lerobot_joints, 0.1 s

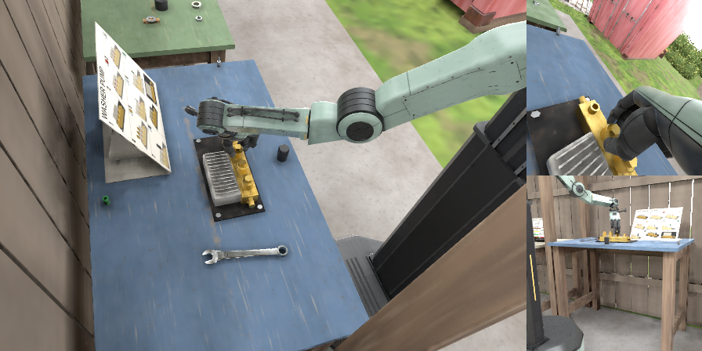R joints 25 39 43 -30 -103 124, 541 -343 932, 0 0 -100, -87 -49 0, 25, tips 19 33 148, 31 77 150, 8 77 150, -13 52 67. Torso joints 822. Base. Camera 788 372 1817, -26 -54 -80, -95 30 11
{"j1.pos": 25.5, "j2.pos": 39.2, "j3.pos": 42.9, "j4.pos": -30.3, "j5.pos": -103.4, "j6.pos": 123.7, "grip.pos": 21, "thumb_x.pos": 18.6, "thumb_y.pos": 33.3, "thumb_z.pos": 148.4, "index_x.pos": 31.2, "index_y.pos": 76.7, "index_z.pos": 149.9, "middle_x.pos": 8.4, "middle_y.pos": 77.4, "middle_z.pos": 149.6, "ring_x.pos": -13.4, "ring_y.pos": 51.8, "ring_z.pos": 66.9, "t1.pos": 822.1, "forward.pos": 0.0, "left.pos": 0.0, "turn_left.pos": 0.0}

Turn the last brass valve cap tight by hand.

{"j1.pos": 25.4, "j2.pos": 38.4, "j3.pos": 44.4, "j4.pos": -30.9, "j5.pos": -103.3, "j6.pos": 122.1, "grip.pos": 8, "thumb_x.pos": 20.5, "thumb_y.pos": 38.3, "thumb_z.pos": 147.4, "index_x.pos": 30.6, "index_y.pos": 73.7, "index_z.pos": 149.4, "middle_x.pos": 8.4, "middle_y.pos": 75.4, "middle_z.pos": 149.1, "ring_x.pos": -13.3, "ring_y.pos": 51.4, "ring_z.pos": 67.3, "t1.pos": 822.1, "forward.pos": 0.1, "left.pos": 0.0, "turn_left.pos": 0.0}
